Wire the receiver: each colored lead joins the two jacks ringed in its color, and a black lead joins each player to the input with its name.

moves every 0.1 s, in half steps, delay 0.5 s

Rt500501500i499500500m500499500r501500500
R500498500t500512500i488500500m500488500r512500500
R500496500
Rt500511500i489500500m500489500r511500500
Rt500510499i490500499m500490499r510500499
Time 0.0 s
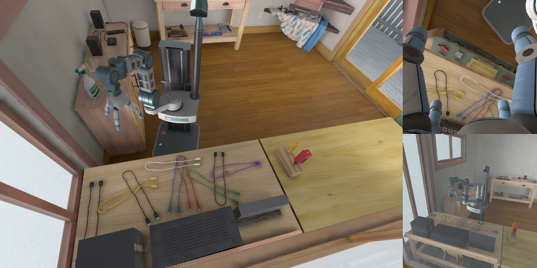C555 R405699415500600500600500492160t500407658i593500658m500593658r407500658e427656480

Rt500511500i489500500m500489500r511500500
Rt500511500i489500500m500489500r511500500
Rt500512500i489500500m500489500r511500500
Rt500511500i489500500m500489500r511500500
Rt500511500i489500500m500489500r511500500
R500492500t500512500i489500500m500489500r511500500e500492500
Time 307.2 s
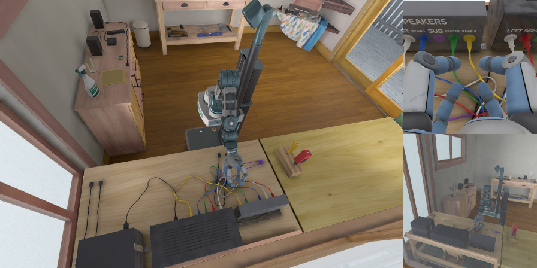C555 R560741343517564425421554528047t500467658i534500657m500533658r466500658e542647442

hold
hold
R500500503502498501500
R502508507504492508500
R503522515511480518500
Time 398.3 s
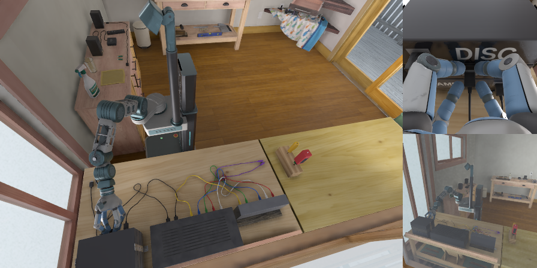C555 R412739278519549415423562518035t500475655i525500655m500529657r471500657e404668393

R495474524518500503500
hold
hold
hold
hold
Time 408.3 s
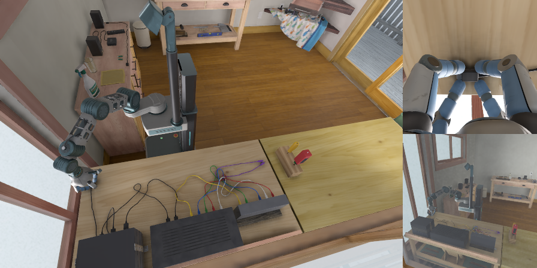C555 R357767340500600500449500414029t500476657i524500657m500524657r476500657e379677404

R558488536500536500500
R562494540500538500500
R561494542500540500500
R561496539501540498500
R561498539501540498500
R562500537501540498500
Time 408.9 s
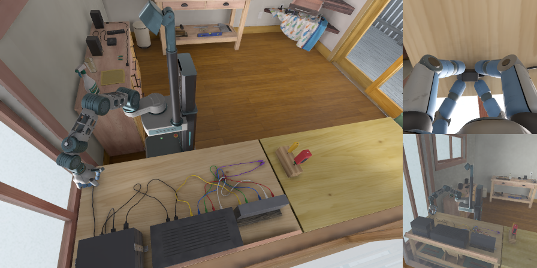C555 R362763343500600500438500421029t500476657i524500657m500524657r476500657e382671408

R565498534501538498500
R568500529500538500500
R571502526500540500500
R573504523501540498500
R574504519501538498500
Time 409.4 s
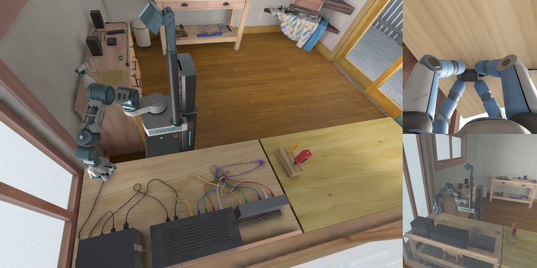C555 R380762355500600500413500451029t500476657i524500657m500524657r476500657e390660417

R576506515500538500500
R582508512500540500500
R584510509501540498500
R584510506501540498500
R584510509500540500500
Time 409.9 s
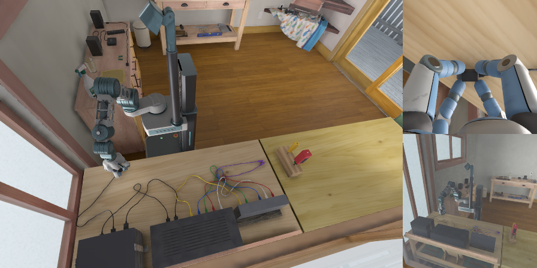C555 R396762361500600500402500481029t500476657i524500657m500524657r476500657e396656421

R584510509500538500500
R584510506500538500500e538506494
R576508505500536500500
R561506506500530500500
R540504503498518499500
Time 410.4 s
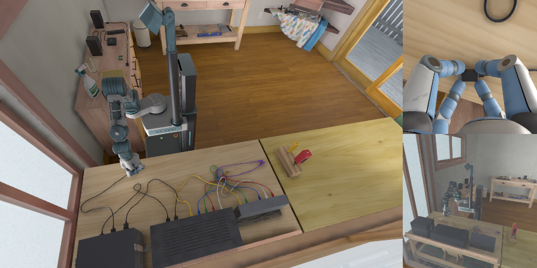C555 R417765364500600500401500516029t500476657i524500657m500524657r476500657e406655419

R517502501500508497500
hold
hold
R500500500500500500500
Rt500502499i496500498m500496498r504500498
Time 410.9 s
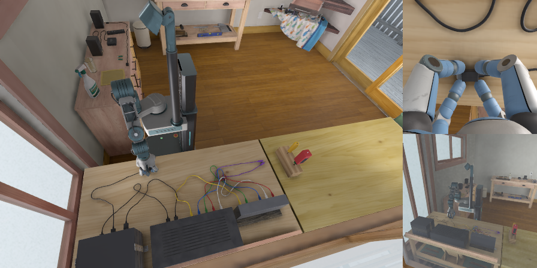C555 R437767366500600500411500547029t500476657i524500657m500524657r476500657e416656417

Rt500501500i499500500m500499500r501500500
Rt500499500i501500500m500501500r499500500
Rt500497500i503500500m500503500r497500500
Rt500495500i505500500m500505500r495500500
Rt500491500i510500500m500510500r491500500
Rm500508500
Ri505500500m500507500r495500500
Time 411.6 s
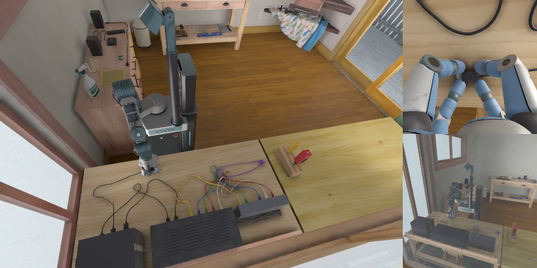C555 R439767366501600500413501550030t500475658i525500657m500525657r475500657e417656417

Rt500499500m500502500
hold
R499496502
R499478502497496500500
R499458502496492499500
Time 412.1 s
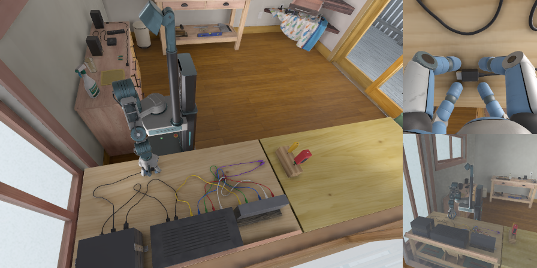C555 R439767366501600500413500550049t500466657i534500657m500534657r466500657e417656417

R500460500490482497500
R500474500486472495500
R499486502483466492500
R498490503483466492500
R499492502484466491500
R500492500484466488500
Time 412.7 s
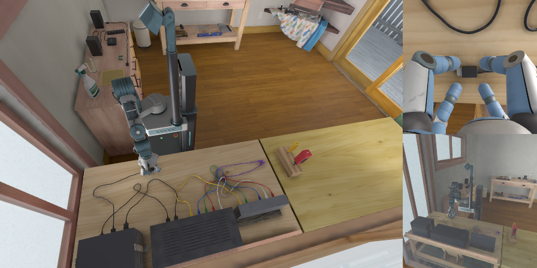C555 R439763366501600498412501547049t500466657i534500657m500534657r466500657e416654420

R497494500484466488500
R496496502484466488500
R496496502487466487500
R497496500488468486500
R496498499489468484500
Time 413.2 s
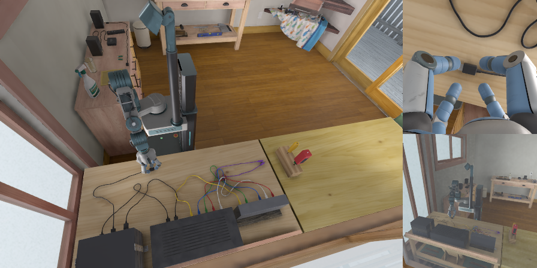C555 R439758366511598485402513517049t500466657i534500657m500534657r466500657e409650429

R496498499489466484500
R496498499491466483500
R497498500492466481500
R498498499493466482500
R497498498493468482500
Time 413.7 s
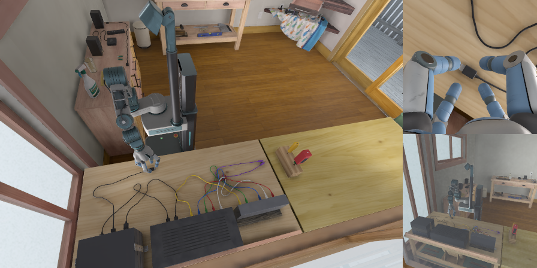C555 R439757366526594478404523488049t500466657i534500657m500534657r466500657e404650432

R497500498495468481500
R496500499495466481500
R497498498497466480500
R498498499499466482500
R498500499499466482500
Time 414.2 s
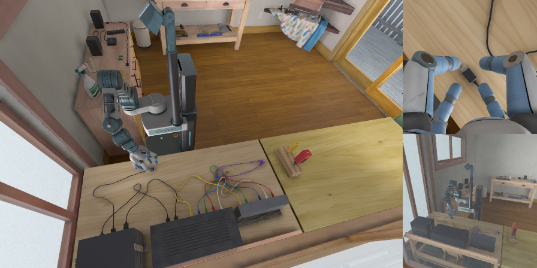C555 R439756366547586483418535455049t500466657i534500657m500534657r466500657e396654428

R498500499500466480500
R498500496502468481500
R498500496502468481500
R500500497502472484500
R500500500503478487500
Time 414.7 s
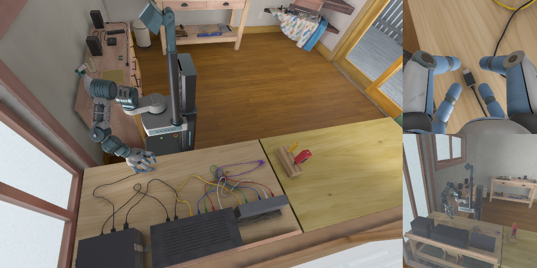C555 R439756366564577497442545432049t500466657i534500657m500534657r466500657e389663417

R500500500
hold
hold
R502510501500498500500
R501520498500496500500
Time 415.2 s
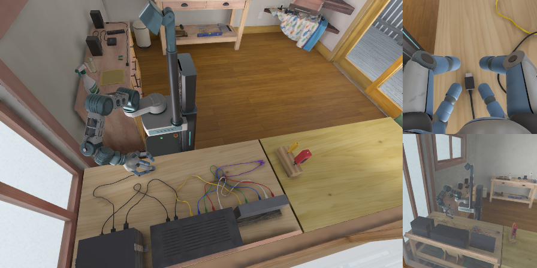C555 R438755365573566517471553420049t500466657i534500657m500534657r466500657e384675403

R501528498500494500500
R501532498
R501530498
R500524500t500506500i495500500m500495500r506500500
R500514500t500512500i489500500m500489500r512500500
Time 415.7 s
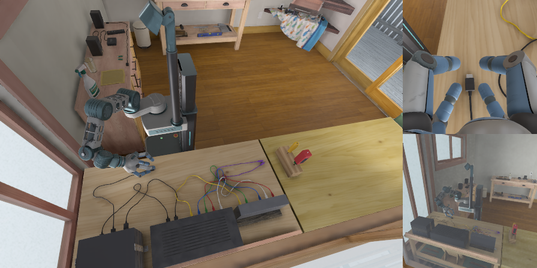C555 R438757366574564520475554420049t500466657i534500657m500534657r466500657e384677401

R500508500i489500500m500489500
R500506500t500502499i496500499m500496499r504500499
R500506500t500502499i495500498m500495498r505500498
Rt500501499
R499504502r505500498
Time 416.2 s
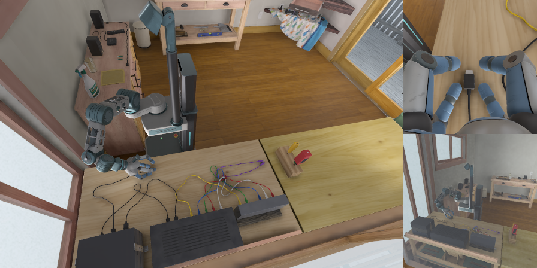C555 R439764365573564522477554419044t500469658i532500657m500532657r469500657e384681398

R499504502t500501499r504500498
hold
hold
hold
R500480500
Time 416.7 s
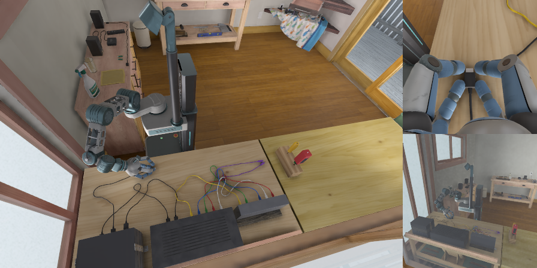C555 R439765365573564522477554419029t500477657i522500656m500525656r476500657e384682398

R499456502
R500444500
R502450501
R500470500
hold
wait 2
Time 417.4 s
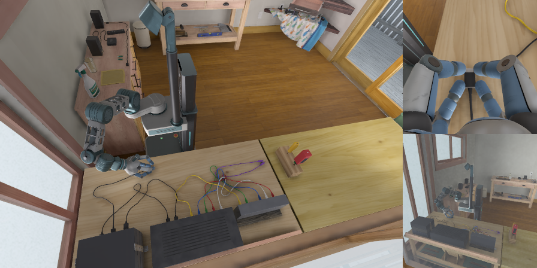C555 R438758365573565522477554419028t500478656i521500656m500526657r476500657e385677400

hold
hold
hold
hold
R505484486501510498500
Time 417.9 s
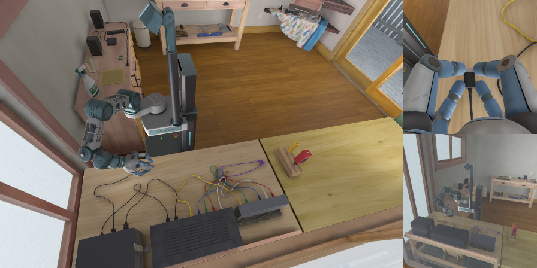C555 R438754365573564522477554419028t500478656i521500656m500526657r476500657e385676401

R511466473501520498500
R515450461501528498500e503478520
R517444455501534496500e503470525
R516444449499538494500e507466528
R517452448500540497500
R519464449500538497500
R518472451500538497500
R519480449500538497500
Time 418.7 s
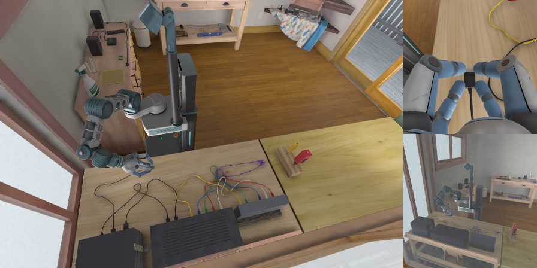C555 R441747359576564511466555424028t500478656i521500656m500526657r476500657e386671404

R520484450498538499500
R519488449498540499500
R519492449498540499500
R519498449498538499500
R520500450497538500500
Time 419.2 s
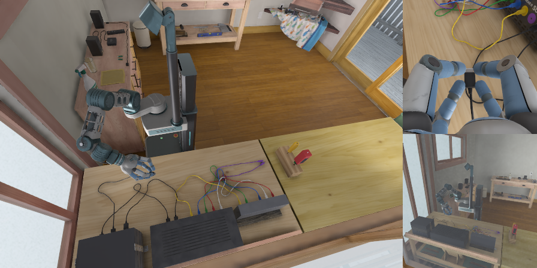C555 R445736345578561484443556440029t500478656i521500656m500526657r476500657e390663410

R520502450499540502500
R520504450500540500500
R522508449500538500500
R522510449499538502500
R523514450499538502500
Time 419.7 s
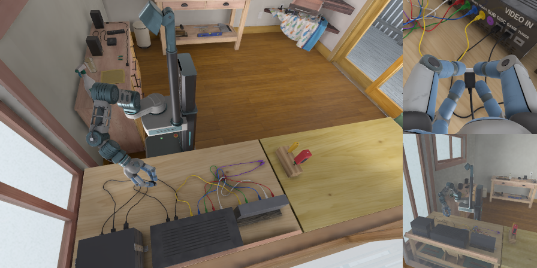C555 R450734330569560459427557462029t500478656i521500656m500526657r476500656e397658414

R522518449499540502500
R522526449500540500500
R523534447502540501500
R523542447500538503500
R522544449500538503500
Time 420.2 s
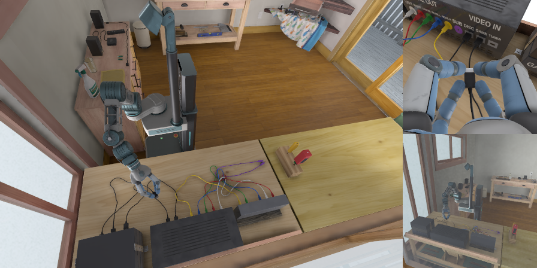C555 R455736318553560440419557486029t500478656i521500656m500526657r476500656e406656413

R517538458500532503500
R514530468502526501500
R508518483
R504508495500506500500
hold
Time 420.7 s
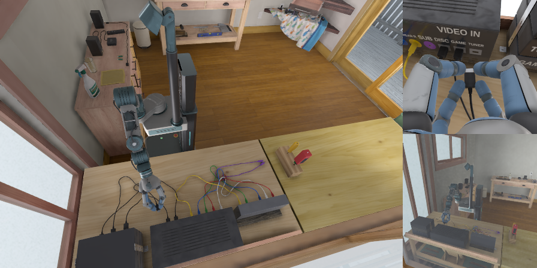C555 R460744302527560425419557517029t500478656i521500656m500526657r476500656e426660403

hold
hold
R500500500
hold
hold
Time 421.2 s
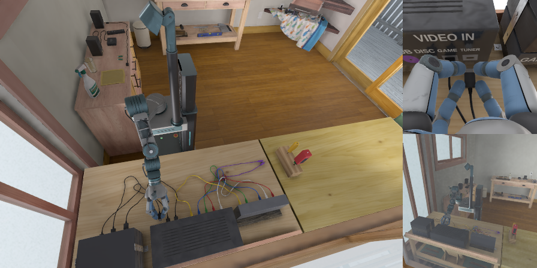C555 R462749297515561422423557529029t500478656i521500656m500526657r476500656e433663399

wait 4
R501500498
R501500486
R501500476497502500500
R500500480
hold
hold
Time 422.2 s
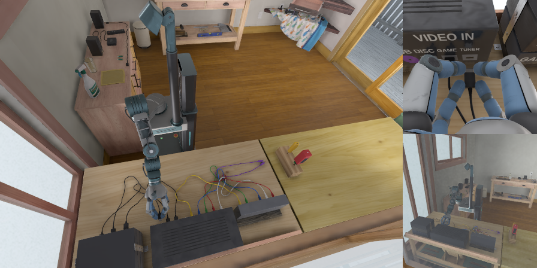C555 R462749297515561422423556529029t500478656i521500656m500526657r476500656e433663399

hold
hold
hold
hold
hold
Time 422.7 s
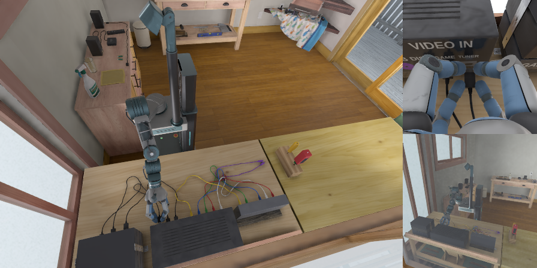C555 R462749293514560421423557529029t500478656i521500656m500526657r476500656e434665397

R502498494
R504498488
R505498486
R503500490
R500500493
R502500494
Rt500501500m500495498
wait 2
